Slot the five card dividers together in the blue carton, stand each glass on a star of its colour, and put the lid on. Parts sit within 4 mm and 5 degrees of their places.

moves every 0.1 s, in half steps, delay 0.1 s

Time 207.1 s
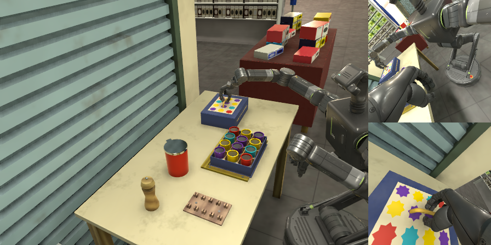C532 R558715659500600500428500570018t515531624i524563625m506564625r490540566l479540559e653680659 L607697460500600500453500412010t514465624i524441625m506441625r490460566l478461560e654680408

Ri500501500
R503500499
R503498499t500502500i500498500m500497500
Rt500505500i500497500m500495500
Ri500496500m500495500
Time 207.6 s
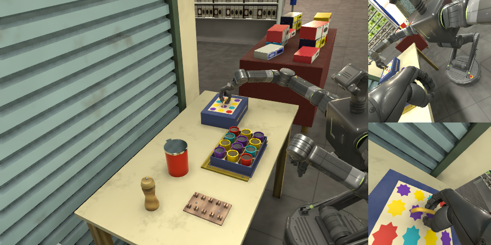C532 R558716659500600500428500570015t515532624i524562625m506561625r490540566l479539560e653681659 L607697460500600500453500412010t514465624i524441625m506441625r490460566l478461560e654680408

Rt500504500i500496500m500495500
Rt500504500i500496500m500495500
Rt500504500i500496500m500495500
Rt500504500i500496500m500495500
Rt500504500i500496500m500495500
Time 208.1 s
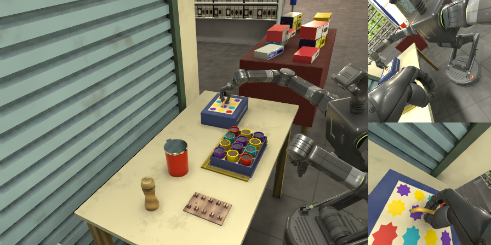C532 R558716659500600500428500570003t515537624i524557625m506554625r490540566l479539560e653681659 L607697460500600500453500412010t514465624i524440625m506441625r490460566l478461560e654680408

Rt500504500i500496500
Ri500495500m500499499
Rt500503498i499499499m500498498r500500499l500500499
Rt501507497i499498498m499495497r500500497l500500497
Rt501507497l501500497
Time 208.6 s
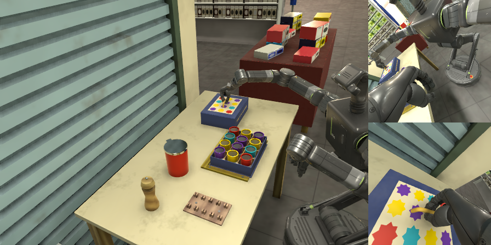C532 R558716659500600500428500570000t515540624i524552625m506552625r490540566l479539559e653681659 L607697460500600500453500412010t514465624i524441625m506441625r490460566l478461560e654680408

Rr500500497
R503484499m500497499r500500497l501501498
R503460499501500498500r500500497l500500498
R501430498r500500497l500500498
R502406497r500500497l500500498
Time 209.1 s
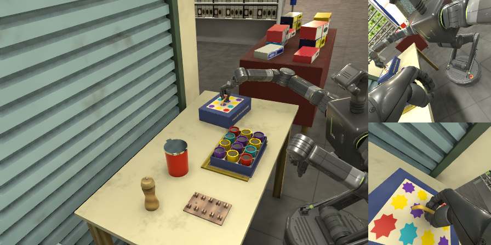C532 R558710659500600500428500570000t516542623i524553624m506550625r490540561l479540555e652679658 L607697460500600500453500412010t514465624i524440625m506441625r490460566l478461560e654680408

R504398482502502501500l500501498e482456477
R504400455r500501497l500501498e480452471
R506422423l500501498e477458469
R507448398l500501498e474470470
R509472380r499501499e472476469
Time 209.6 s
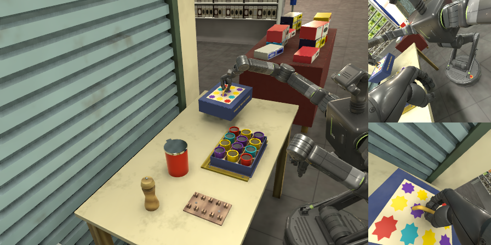C532 R559690646500600501429499570000t516542623i524553624m506550625r490541557l478541552e648669652 L607697460500600500453500412010t514465624i524440625m506441625r490460566l478461560e654680408

R508488378500502500500e472476466
R509496373r500501499
R509500376r500502499
R510500374498500499500
R509500376e460478444
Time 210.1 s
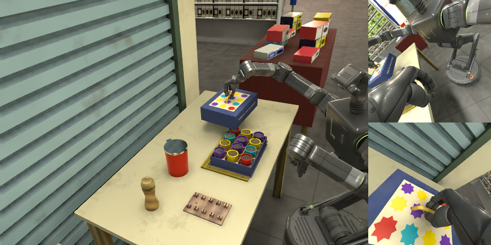C532 R560689619500600501430499571000t516542623i524553624m506550625r490543556l478542551e642665645 L607697460500600500453500412010t514465624i524441625m506441625r490460566l478461560e654680409

R509500376
R508500378500502500500
R509500376e464466421
R509500376e472460416
R509498376e479454409
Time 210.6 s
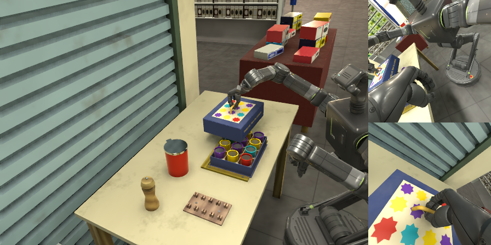C532 R562690589500600501430499572000t516542623i524553624m506550625r490543556l478542551e632660630 L607697460500600500453500412010t514465624i524441625m506441625r490460566l478461560e654680408

R509498376e477466405
R509498380e483466402
R508498385498502499500e489472401
R508500404e490482411
R506498430
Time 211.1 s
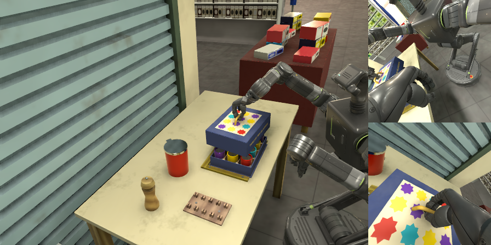C532 R563690559500600501431500572000t516542623i524553624m506550625r490543556l478542551e627651607 L607697459500600500453500412010t514465624i524440625m506441625r490460566l478461560e654680408

R504498463
hold
hold
hold
hold
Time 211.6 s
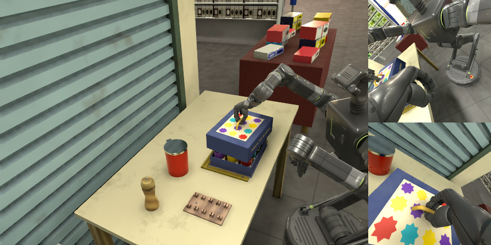C532 R564690552501600500431500572000t516542623i524553624m506550625r490543556l478542551e626650598 L607697460500600500453500412010t514465624i524440625m506441625r490460566l478461560e654680409

hold
hold
R502498504
R503498507
hold
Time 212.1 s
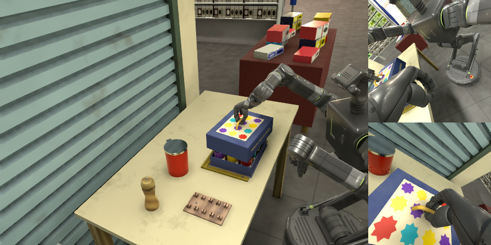C532 R564690552501600500431500572000t516542623i524553624m506550625r490543556l478542551e626650598 L607697459500600500453500412010t514465624i524440625m506441625r490460566l478461560e654680408

hold
hold
R502506501499488502500
R503518499497478501500
R503530502497480501500
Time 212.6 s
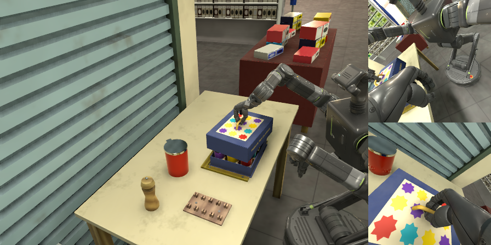C532 R564692552500600500428500569000t516542623i524553624m506550625r490543556l478542551e626650600 L607697459500600500453500412010t514465624i524441625m506441625r490460566l478461560e654680408

R503536502
R502534501500496500500
R502526501
R502512504
hold
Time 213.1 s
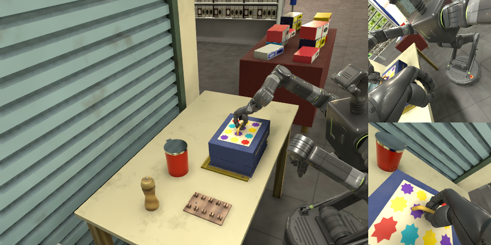C532 R564699552500600499423501564000t516542623i524553624m506550625r490543556l478542551e625654604 L607697459500600500453500412010t514465624i524441625m506441625r490460566l478461560e654680408

hold
hold
hold
R502502501499500497500
R502508501500498496500
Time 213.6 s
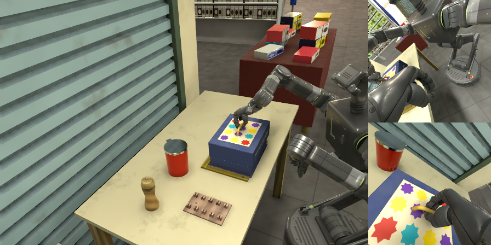C532 R564700552500600499423501564000t516542623i524553624m506550625r490543556l478542551e625654604 L607697459500600500453500412010t514465624i524441625m506441625r490460566l478461560e654680408

R502510501
R502508501
R502506501
R503508502
R503506502
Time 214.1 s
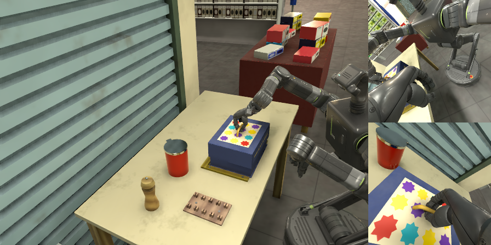C532 R564703552502600500422502563000t516542623i523552624m506550625r490543556l478542551e624656604 L607697459500600500453500412010t514465624i524441625m506441625r490460566l478461560e654680408

hold
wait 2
R503494502500498500500
R503490502500496500500
R503490502t500501500i500500501m500499499r500500501
Rr500499502l501499502
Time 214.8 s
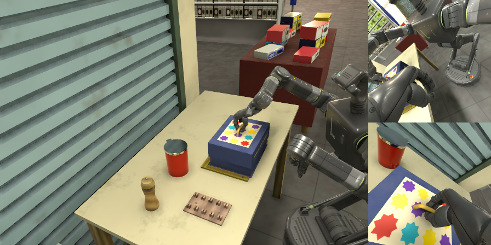C532 R564702552502600500422502562000t516542623i523552624m506550625r490543556l478542551e624656605 L607697459500600500453500412010t514465624i524441625m506441625r490460566l478461560e654680408

Rr500499503
R501496503r500499503l501499503
Rt500506498i499497499m500497499
R503492502t500507498r500500499l500501499e503492495
R503482502497500501500m500496499r500501497
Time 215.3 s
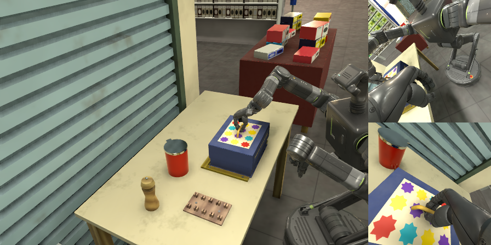C532 R564702552503600500421502562000t516542624i524553625m506550625r490542560l479540554e624655605 L607697459500600500453500412010t514465624i524441625m506441625r490460566l478461560e654680408

R502480504494500499500
R500488507492500497500i499496498l500501498
Rt500507498m499496498
Rr500500499
hold
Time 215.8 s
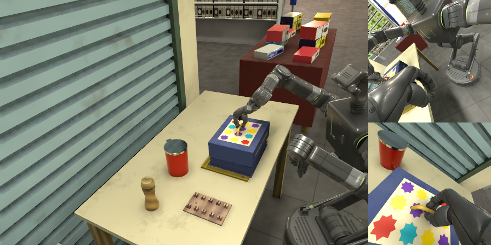C532 R564700552504600496421505562000t516542624i523552625m506550625r490543557l478542551e625655606 L607697459500600500453500412010t514465624i524441625m506441625r490460566l478461560e654680408

R503496502
hold
hold
R503502502497498498500i500497499
R505506503496498495500
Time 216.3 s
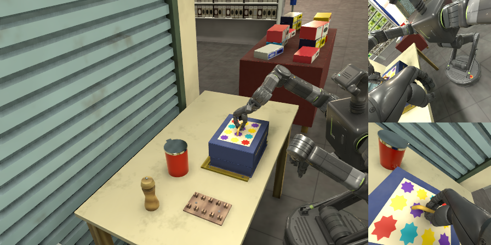C532 R564700552504600496421505562000t515542624i523553625m506550625r490543556l478542551e625654606 L607697459500600500453500412010t514465624i524440625m506441625r490460566l478461560e654680408

R505510503
R503508502499500497500
R502508501
R502506501
R501504503i499497499
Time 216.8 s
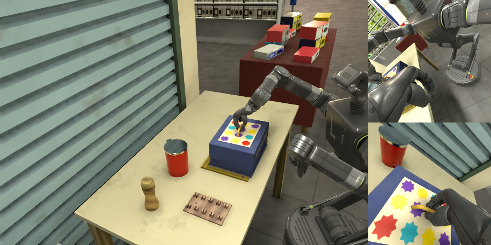C532 R564702552507600494421509561000t516543624i524552625m506550625r490543556l478542551e624656607 L607697459500600500453500412010t514465624i524441625m506441625r490460566l478461560e654680408

hold
R502500504
hold
hold
R502500501500502500500
R502502501500506500500
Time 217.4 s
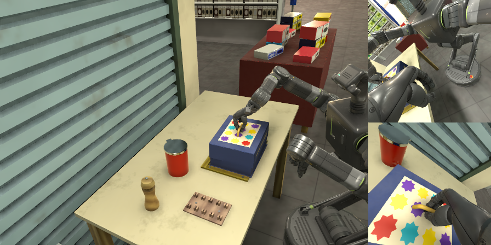C532 R564703552507600494421509561000t516543624i524552625m506550625r490543556l478542551e624656607 L607697459500600500453500412010t514465624i524441625m506441625r490460566l478461560e654680408

R502506501t500502499i500499500m500499499l500499501
R502508501r500500502l501499502
Rr500499503l501499503
hold
Rr500499502l500499502
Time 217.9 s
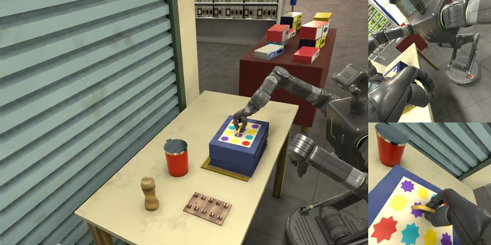C532 R564704552506600494423508563000t515542624i523551625m506550625r490542559l479541554e624657606 L607697459500600500453500412010t514465624i524440625m506441625r490460566l478461560e654680409

hold
Rt500503499
R504504500503498502500
R504498498508494510500
R504492498511494512500
R503488499
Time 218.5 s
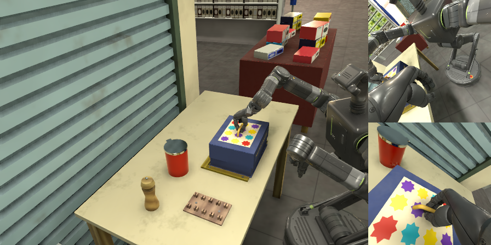C532 R564703552501600499421502561000t515542624i524552625m506550625r490541560l478540555e624656606 L607697459500600500453500412010t514465624i524441625m506441625r490460566l478461560e654680409

R503486502
R501488503500504500500
R501490503
Rt500505499i499498499m500497499
Rt500507498i499497499m500496499r500501499l500501499
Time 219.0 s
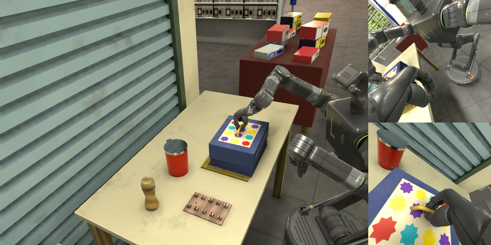C532 R564701552501600500422500562000t515542624i524552625m506550625r490541560l478540555e624655605 L607697459500600500453500412010t514465624i524440625m506441625r490460566l478461560e654680408

Rr499501498l500501498
Rm500496498r499501497
Rt500507498m500496498l500501498
R503494502r500501498
R503490502i499496499m499496498
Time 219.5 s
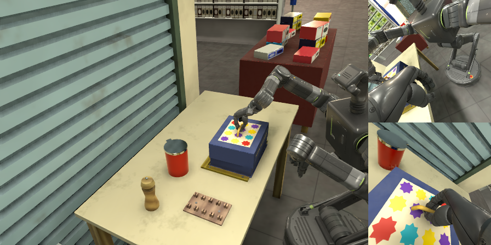C532 R564701552501600500422500562000t516542624i524552625m507549625r490542557l478541552e624655605 L607697459500600500453500412010t514465624i524440625m506441625r490460566l478461560e654680408

R502488504t500508497m499495498l501500499
R504490505
hold
R502496504
hold
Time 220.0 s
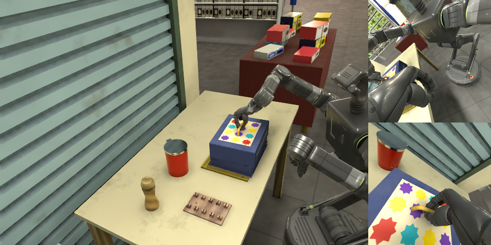C532 R564700552501600500422500562000t516542624i524552626m506549625r490543556l478542551e625654605 L607697459500600500453500412010t514465624i524440625m506441625r490460566l478461560e654680408

hold
hold
R503502502499506502500
R502504501499508502500
R502504501
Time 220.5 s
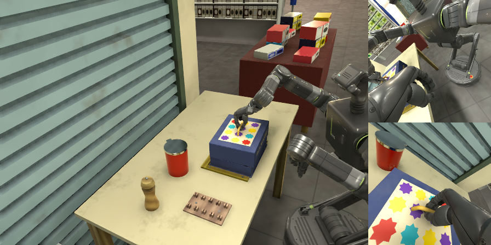C532 R564700552500600500424500564000t516542624i524552626m506549625r490543556l478542551e624654604 L607697459500600500453500412010t514465624i524441625m506441625r490460566l478461560e654680408

R501500503500504500500
hold
hold
hold
R504496500500498500500
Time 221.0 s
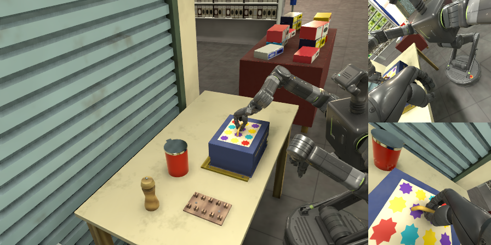C532 R564701552500600500425500566000t516542624i524552626m506549625r490543556l478542551e624655604 L607697459500600500453500412010t514465624i524440625m506441625r490460566l478461560e654680408

Re504494498
hold
hold
hold
hold
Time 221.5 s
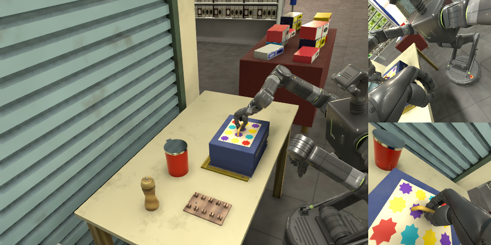C532 R564701552500600500424500565000t516542624i524552626m506549625r490543556l478542551e625654604 L607697459500600500453500412010t514465624i524440625m506441625r490460566l478461560e654680408

hold
hold
hold
hold
hold
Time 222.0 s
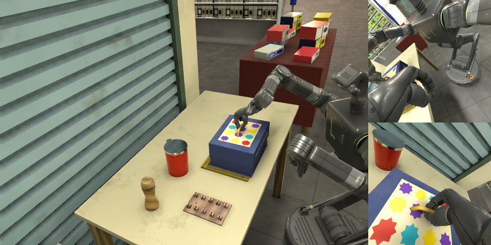C532 R564701552500600500424500565000t516542624i524552626m506549625r490543556l478542551e625654604 L607697459500600500453500412010t514465624i524440625m506441625r490460566l478461560e654680409

R501498503
hold
hold
hold
hold
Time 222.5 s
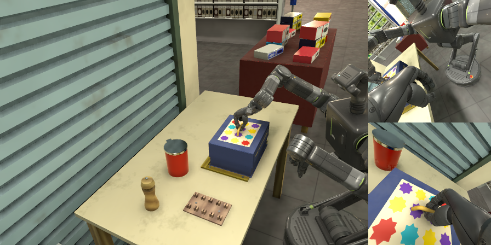C532 R564701552500600500424500565000t516542624i524552626m506549625r490543556l478542551e625654604 L607697459500600500453500412010t514465624i524441625m506441625r490460566l478461560e654680409

R502500501500502500500
R502506501
R502510501
R503508502
R502502504
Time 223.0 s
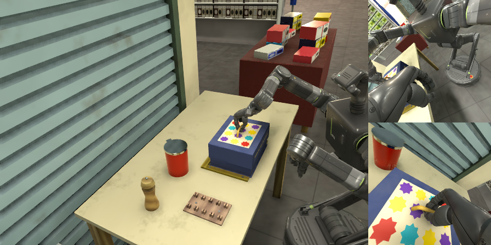C532 R564703552500600500425500566000t516542624i524552626m506549625r490543556l478542551e624655603 L607697459500600500453500412010t514465624i524440625m506441625r490460566l478461560e654680408

hold
hold
hold
R503512502
R503528502
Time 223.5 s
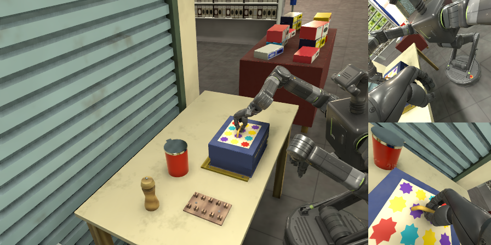C532 R564703552500600500425500566000t516542624i524552626m506549625r490543556l478542551e624655604 L607697459500600500453500412010t514465624i524441625m506441625r490460566l478461560e654680409

R502538504
R501536503497500501500
R501536503
R503534502
R503528502
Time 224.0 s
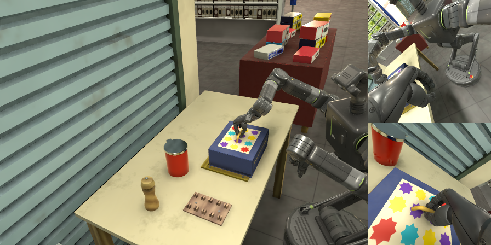C532 R564712552500600499425501566000t516542624i524552626m506549625r490543556l478542551e622659605 L607697459500600500453500412010t514465624i524440625m506441625r490460566l478461560e654680409

R502518501e497506498
R502508501e501498498
hold
R503498502
hold
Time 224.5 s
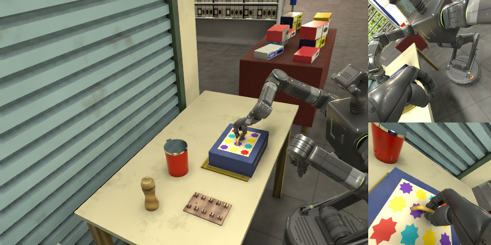C532 R564716552500600499425501566000t516543624i524552626m506549625r490543556l478542551e622660605 L607697459500600500453500412010t514465624i524441625m506441625r490460566l478461560e654680408

hold
R502500501t500504499i499498499m500498499
Rt500501500i500500501m500499500
Rt500499500i500501500m500501500
R502494504t500499500i500502500m500502500
R503480502t500498499i500504500m500503499
R504462500t500498499i500503499m500503500
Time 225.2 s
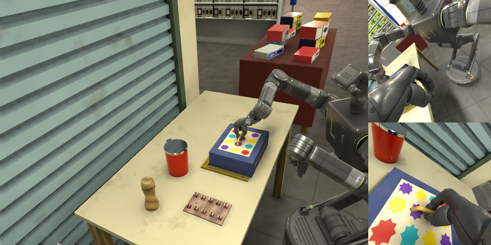C532 R564716552500600499425501566000t516540625i523553626m506550626r490543556l478542551e622660605 L607697459500600500453500412010t514465624i524441625m506441625r490460566l478461560e654680409

R507442497t500492499i500506497m500511500r500498503l500499503
R513430494t499484500i501515497m500516501r500497504
R526420481i500515499m500518499r500498507l501498506
R539420472i500510501l501499504e519460474
R537434471t500498500m500504499r500500504l500500503e519464474
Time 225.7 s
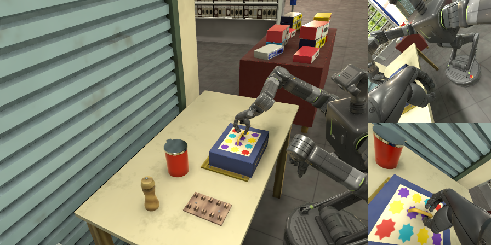C532 R566703550500600499425501566026t515526624i524566624m506567626r490540561l478540555e624655604 L607697459500600500453500412010t514465624i524441625m506441625r490460566l478461560e654680408

R529454480m500499500r500500502l500500502
R515476491r500500502
hold
Rm500499500r500500501l500500501
hold
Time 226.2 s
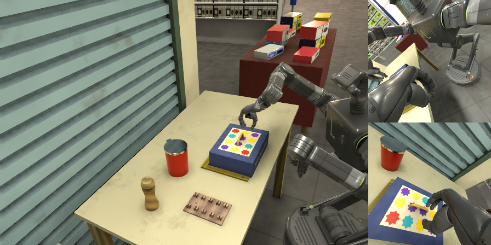C532 R571693545500600499425501566031t515524624i524570625m506570625r490540565l478540559e627649600 L607697459500600500453500412010t514465624i524441625m506441625r490460566l478461560e654680409

hold
hold
hold
hold
hold
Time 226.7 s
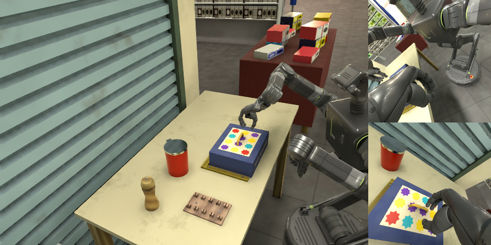C532 R571693545500600499425501566031t515524624i524570625m506569625r490540566l478540559e627649600 L607697459500600500453500412010t514465624i524441625m506441625r490460566l478461560e654680409

hold
hold
hold
hold
hold
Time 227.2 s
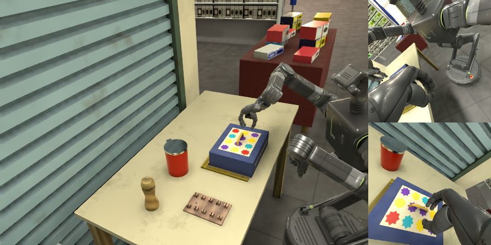C532 R571693545500600499425501566031t515524624i524570625m506569625r490540566l478540559e627649600 L607697459500600500453500412010t514465624i524441625m506441625r490460566l478461560e654680409

done
